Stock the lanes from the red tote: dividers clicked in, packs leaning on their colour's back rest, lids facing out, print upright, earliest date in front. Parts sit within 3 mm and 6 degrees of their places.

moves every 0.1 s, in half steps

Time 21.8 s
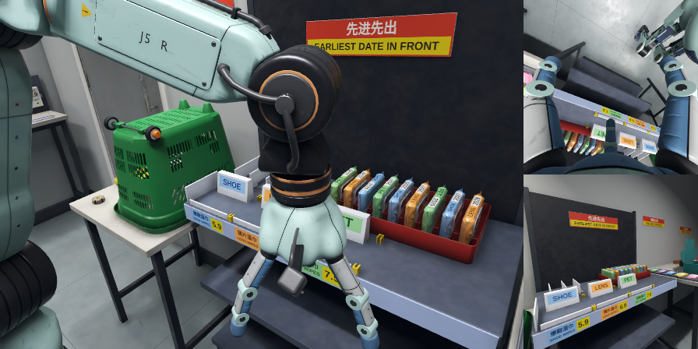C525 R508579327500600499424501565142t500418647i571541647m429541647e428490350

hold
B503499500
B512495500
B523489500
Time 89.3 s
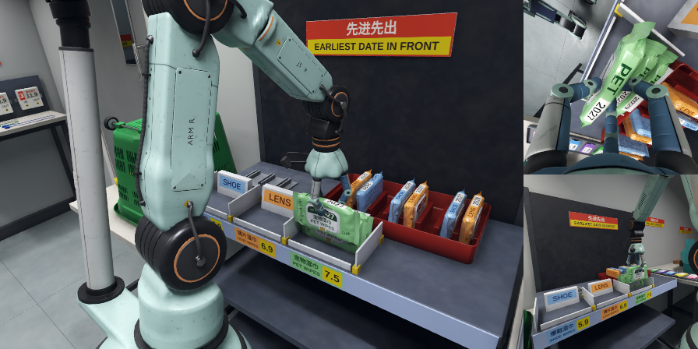C525 R531608429501600500563499578027t500478647i517511646m483511647e475493385

R500510500
R500504500
hold
R500500500
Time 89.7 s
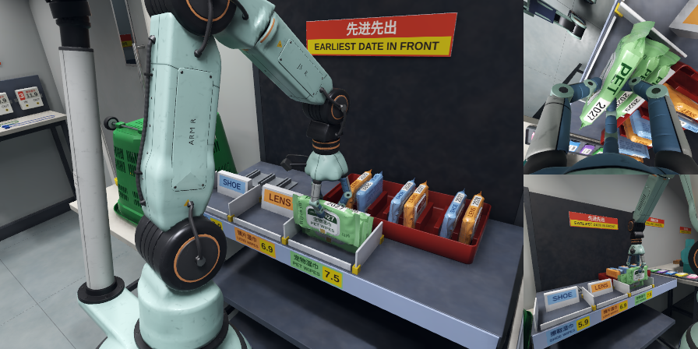C525 R531609429501600500562499578027t500478647i517511646m483511647e476493385

hold
hold
hold
R500512500498500501500
R498528501496500502500
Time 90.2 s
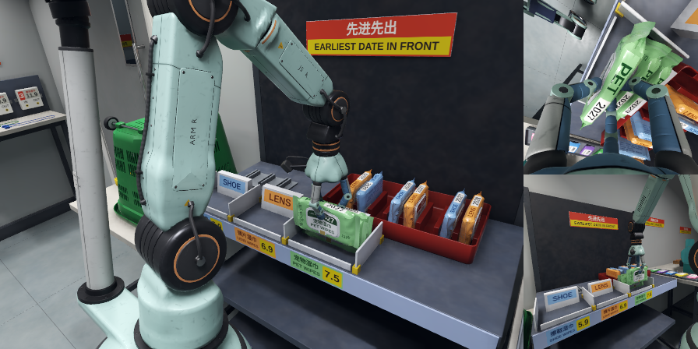C525 R531611429501600499562500578027t500478647i517511646m483511647e477493386

R498542501496500502500
R499548503497500504500
R502538504
R503526505498500501500
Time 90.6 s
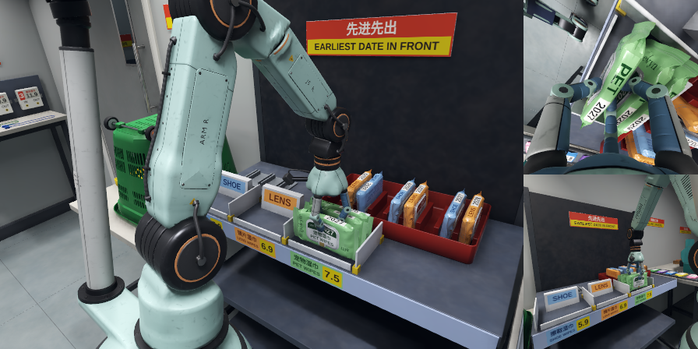C525 R531620429499600498563503578027t500478647i517511646m483511647e483496391

R502514504
R500508500
Rt500499500i503500501m498500500
R499500498t500495500i506502501m494503500
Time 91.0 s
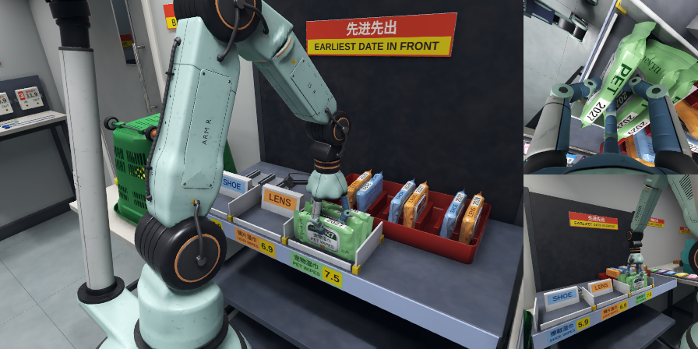C525 R531621429499600497562503578028t500477647i518512646m482511647e484497393

R496498497t500492500i509504501m491504500
R495498496t500493499i508504500m491504500
R497498495504500495500m493503500
R498494496510500492500m497502500
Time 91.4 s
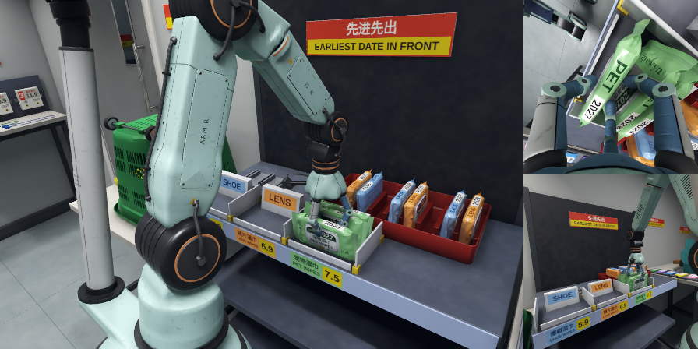C525 R530621428501600499563500578046t500469647i526515647m473515647e483496391

R500484500516500487500
R502478504521500484500
R503474505523500483500
R506476506524500482500
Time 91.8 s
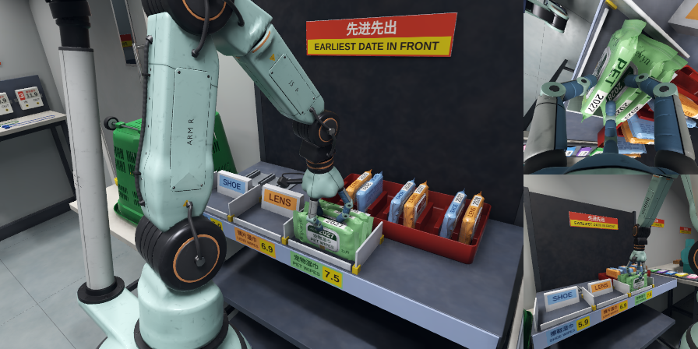C525 R531616430513598515561481577047t500469646i527516646m473516647e475493385

R508480510523498480500
R508486511520500482500
R511492512512500489500
R512498514
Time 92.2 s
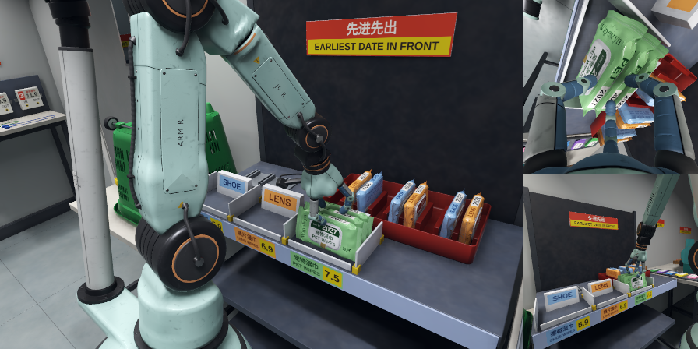C525 R534613432523594526558465574047t500469646i527516646m473516647e470492381

R508500511
hold
R495500496
R492500490
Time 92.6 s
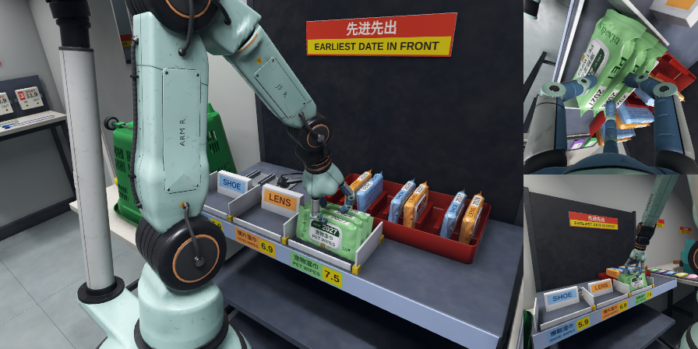C525 R534613433523594526558465574047t500469646i527516646m473516647e471492381

R492500490
R493500492
hold
R499500498
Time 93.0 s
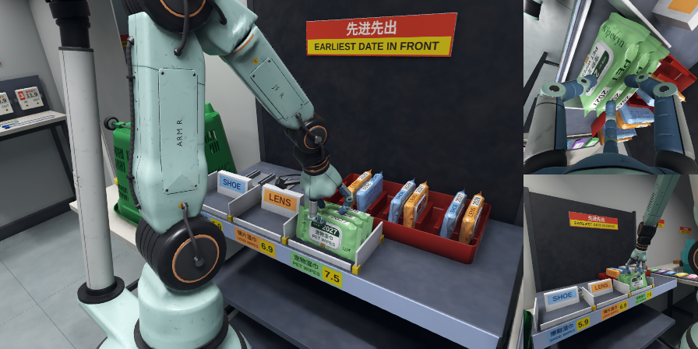C525 R533613431523594526558465574047t500469646i527516646m473516647e469491380

hold
hold
hold
R499494498496500505500
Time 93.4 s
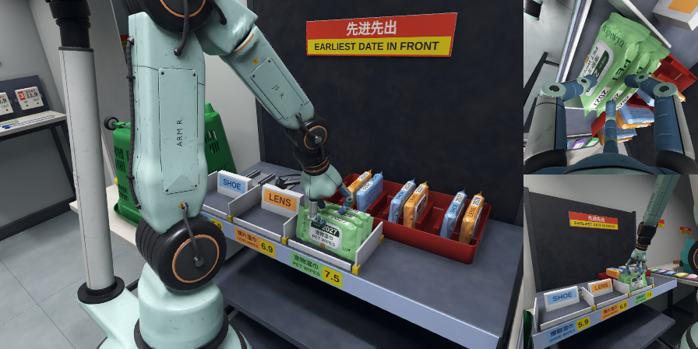C525 R533613431522594526558466574047t500469646i527516646m473516647e469491380

R496488493491500509500
R485490476488500511500
R472496461485500510500
R466510455487500509500
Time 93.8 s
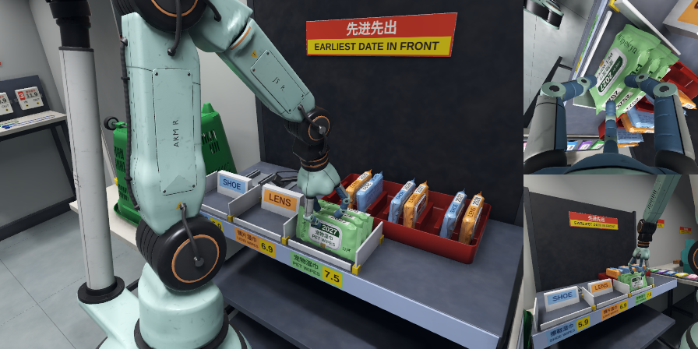C525 R528612425515597517560477576047t500469646i527516646m473516647e467491379

R470526462490500508500
R480550477494500506500
R493564492
R506552506
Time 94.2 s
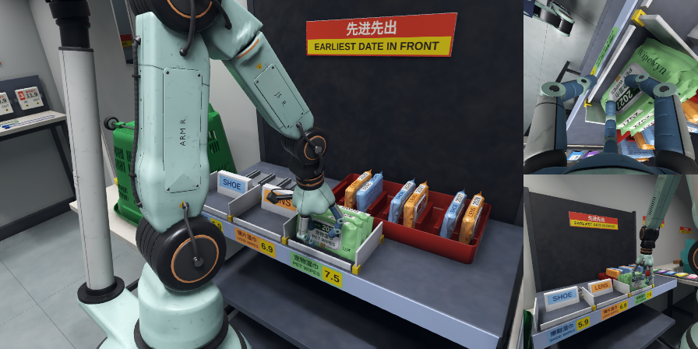C525 R525623421512598514561482577047t500469646i527516646m473516647e471492382

R509530513
R509514513
R509504513
R510500510
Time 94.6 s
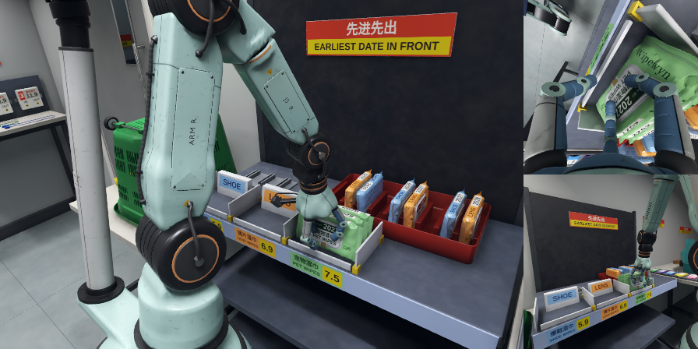C525 R527626424512598514561482577047t500469646i527516646m473515647e477493386

R507498508m501500500
hold
hold
hold
R500500500m500502500
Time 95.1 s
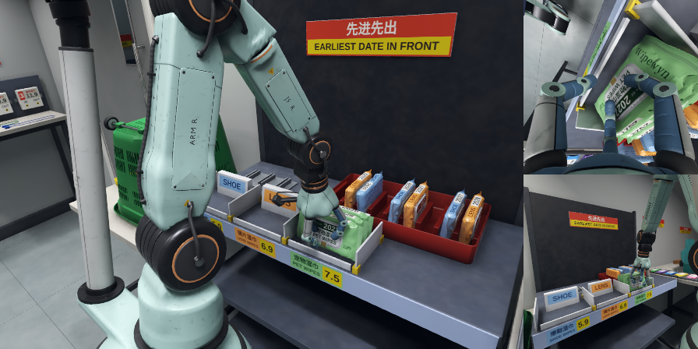C525 R527625424512598514561482577046t500469646i527515646m474514647e477494386

R499500498
R498500496i499501501m500503500
R498500496
R498500496
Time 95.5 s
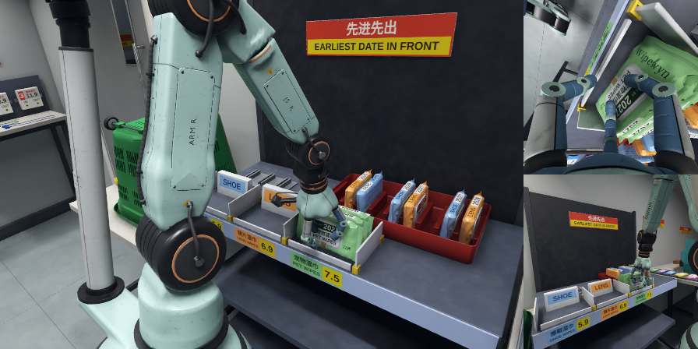C525 R527625424512598514561482577046t500469646i527515647m474515646e477493386

R495500496i499501500
R494500494m499502500
R493500492i500500499
R495500491
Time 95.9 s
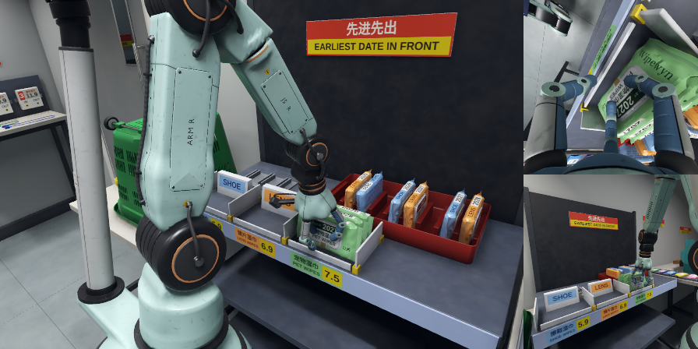C525 R526625422512598514561482577046t500469646i526516647m473517647e476493385

R497500495m500499500
R496502497
hold
hold
hold
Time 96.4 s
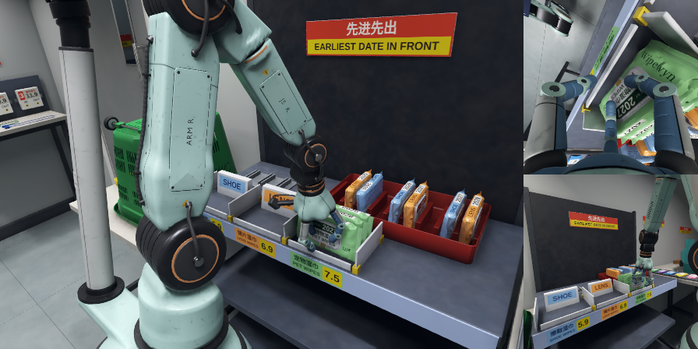C525 R525625422512598514561482577046t500469646i526516646m473516647e475493385

R500482500
R500462500
R499430498
R500408500
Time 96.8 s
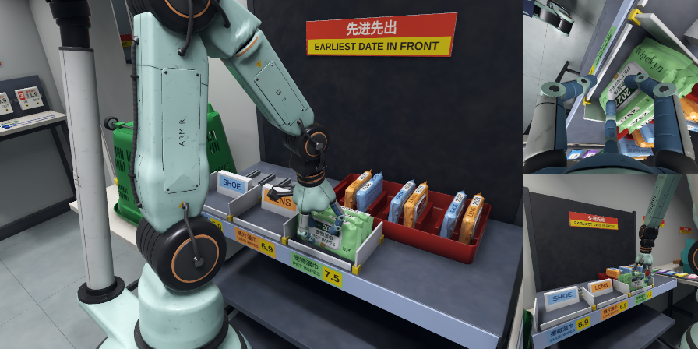C525 R525617422512598514561482577046t500469646i526516646m473516647e469491380

R508414510498492501500
R514436522496482502500
R528466542496468502500t500506499i493496498m507495498
R538488557495454503500t500502500i499499500m502499500
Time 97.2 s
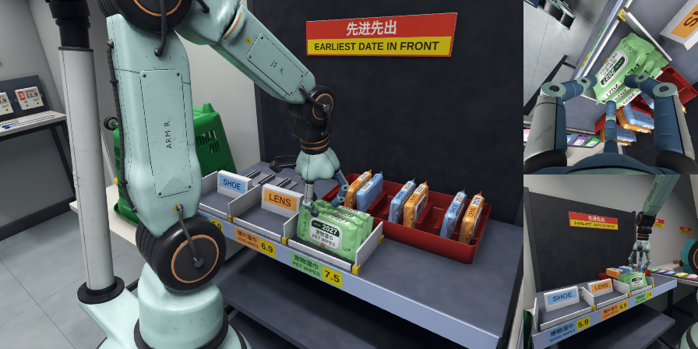C525 R528603426510599514550484585044t500469646i525515646m474515646e464491376

R544498563495448503500t500508498i490494497m510494497
R545500565495448503500t500499501i502501501m498501501
R543500565496448500500
R543502565496446500500
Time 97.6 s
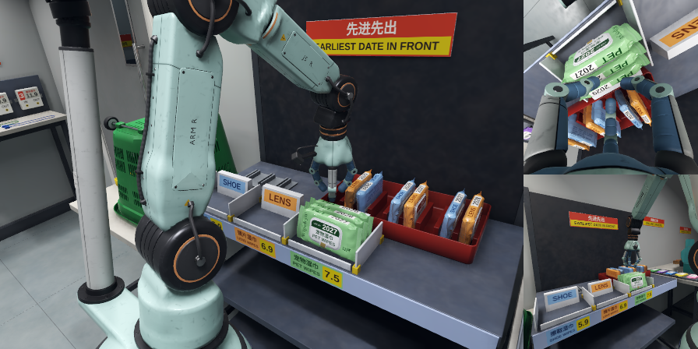C525 R537603438503599511519488598035t500474646i521513645m479512645e478494387

R543502565495446498500
R543500565495446498500
R543500565495448498500
R543500565496448497500
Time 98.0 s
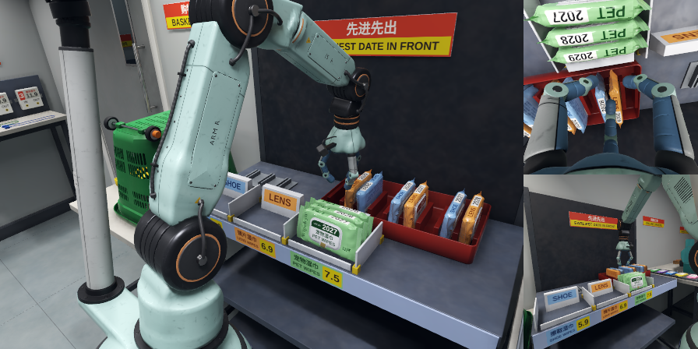C525 R547603454499600506473494596042t500471647i525515646m475514647e490500399

R543500565496446497500
R542500564495446496500
R541502566495448496500
R539502563496450497500
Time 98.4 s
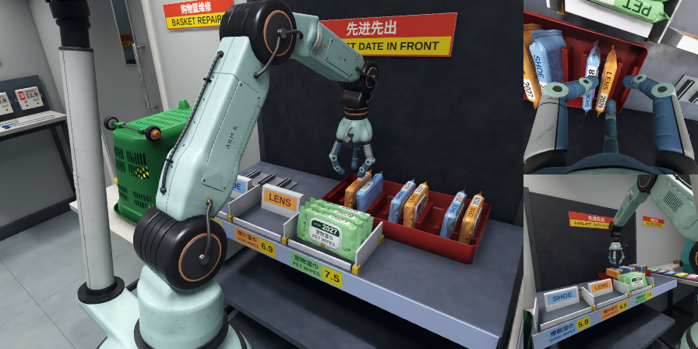C525 R556603469499600501437499578042t500471647i525515646m475514647e499510410

R531510549498460496500
R523518533500472496500
R511518517501486497500
R503514505
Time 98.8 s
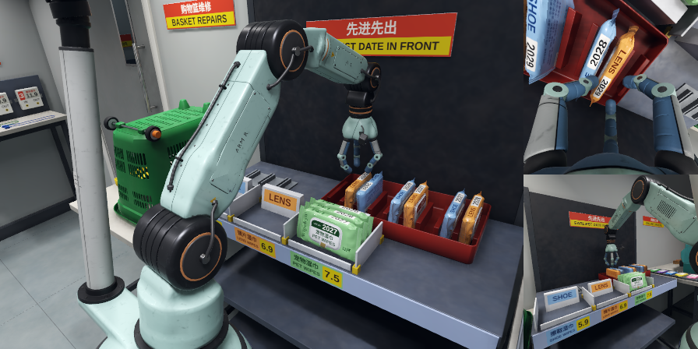C525 R562606476501600500421501562042t500471647i525515646m475514647e504516416

R500510500
hold
R500502500
hold
hold
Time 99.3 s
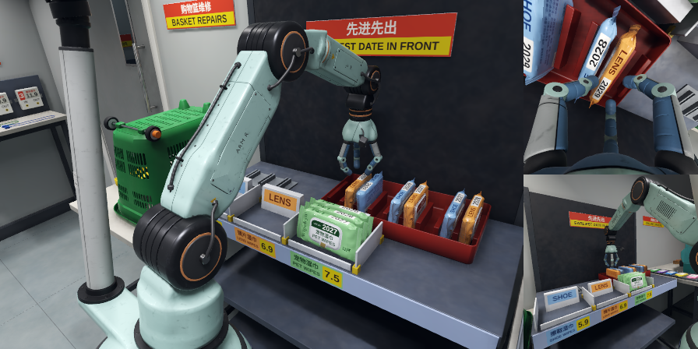C525 R562607477501600500421501562042t500471647i525515646m475514647e504517416

R501510497502500504500
R502522495507500508500
R502536495
R499544498502500504500
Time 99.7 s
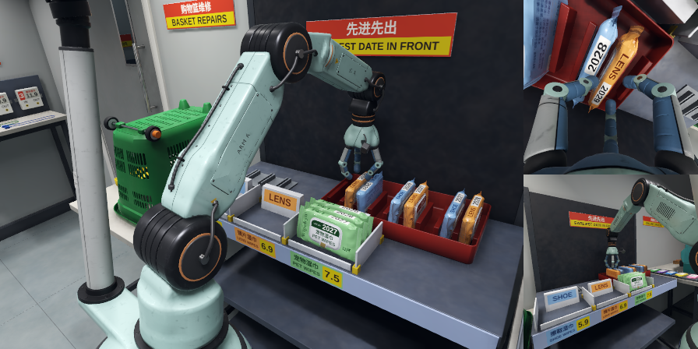C525 R562610476498600503421497562042t500471647i525515646m475514647e506518416

R498546501
R499542503
R498530501
R498518501t500504500i497498500m504498500
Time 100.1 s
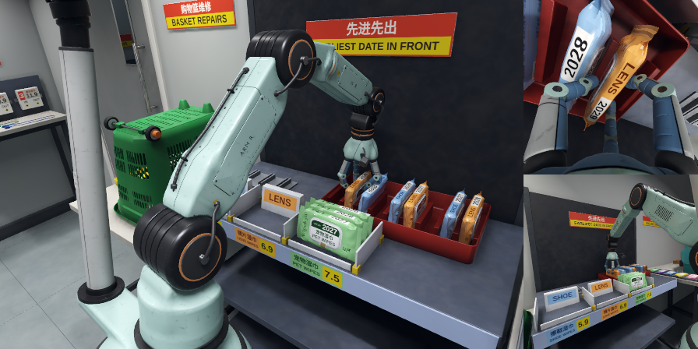C525 R561620476497600503421495562042t500471647i525515646m475514647e508520418

R500510500t500507497i492495497m508495497
Rt500504500i497498500m503498500
R500502500t500508498i491495497m509495497
Rt500513495i485491493m515491493
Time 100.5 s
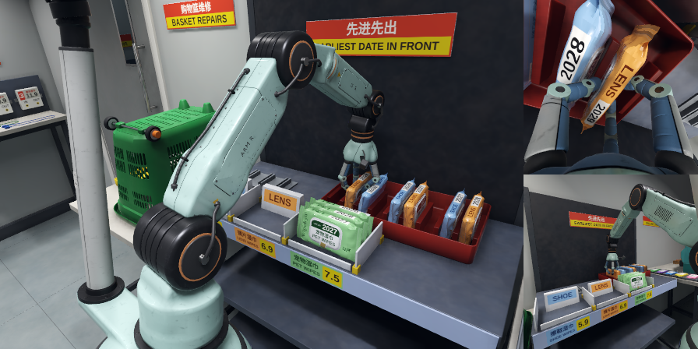C525 R561622476497600503421496562031t500477646i520512646m480512646e508521419

Rt500516493i481488490m520488490
Rt500510496i489493495m512493494
Rt500504499i498497500m503497499
R500496500t500500501i504501503m497500502
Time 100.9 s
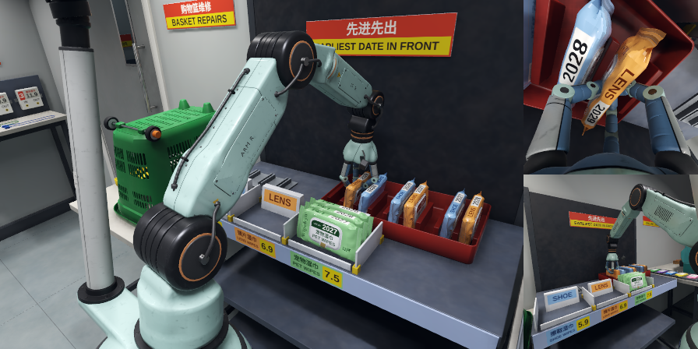C525 R561622476497600503421496562011t500483644i510507642m491507642e508521419

R500484500t500500501i504501503m495501503
R500464500i504501502
R499430498t500501500i503500501m497500501
R499402498m497500501
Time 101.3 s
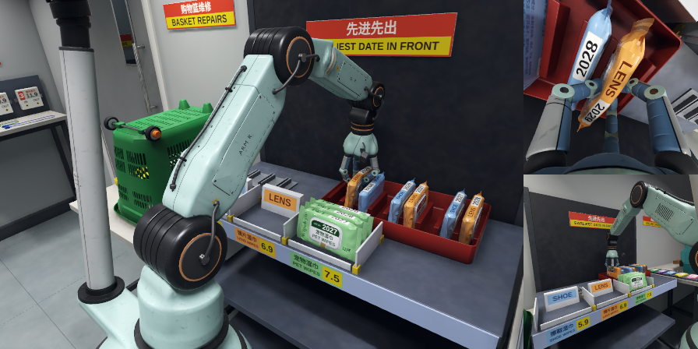C525 R561616476497600503421496562020t500480646i514510645m487510645e506518417

R500390500i502500501
R497396499500502500500i502500501
R481416499500514500500t500501500m498499501
R461440496500528500500i502499501
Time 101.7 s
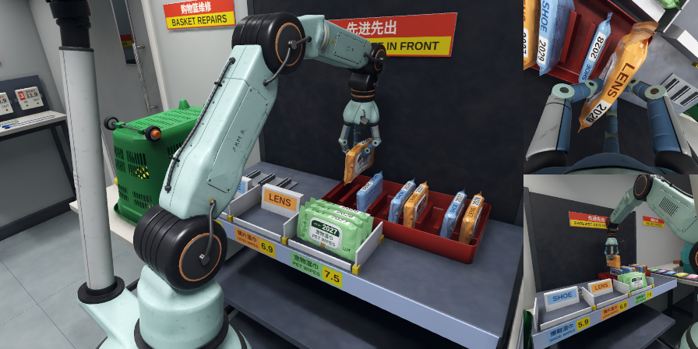C525 R560592476498600504424496565023t500479647i516511646m485511646e502512412

R444466494498540501500
R433484494498550501500m499499500
R428494494497554499500i501499500
R430498493497554499500
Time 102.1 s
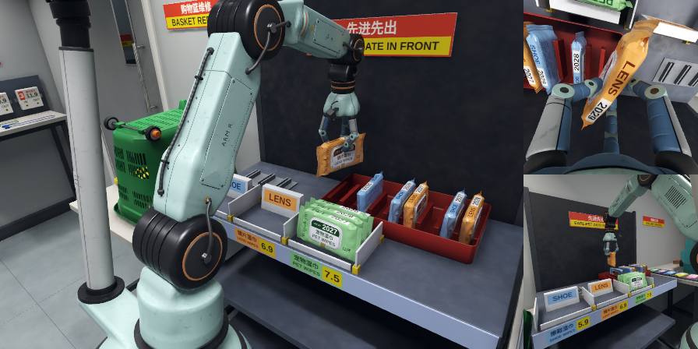C525 R546587475500600504451497587025t500479647i517511647m484511646e492505407

R430500493498554501500
R428500494500554500500
R428500494498552501500
R428500494498552501500
